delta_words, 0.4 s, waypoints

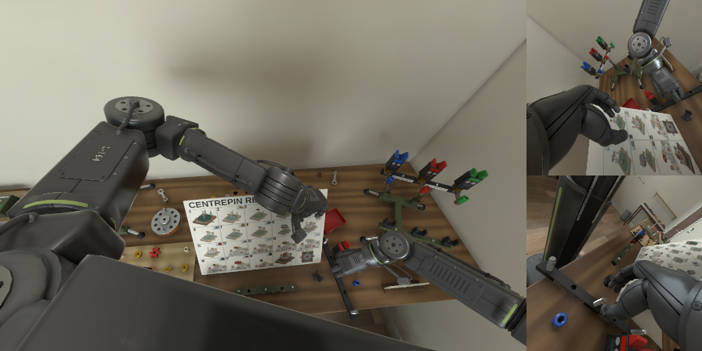R 253 687 115, 0 100 0, -98 0 -21, 29, tips 13 19 105, 20 60 105, 5 61 105, -8 34 56, -18 33 50. L 118 475 211, 0 100 0, -91 0 -41, 30, tips 12 -18 105, 20 -60 105, 5 -61 105, -8 -34 55, -18 -33 50. Base. Head 13 54. Camera 1579, 0 81 58, 100 0 0

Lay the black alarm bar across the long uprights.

R down 60 tipaway 0 open 1t500500500i500500500m500500500r500500500l500500500 L right 0 close 1t500500500m500500500r500500500l501500499 B500500500
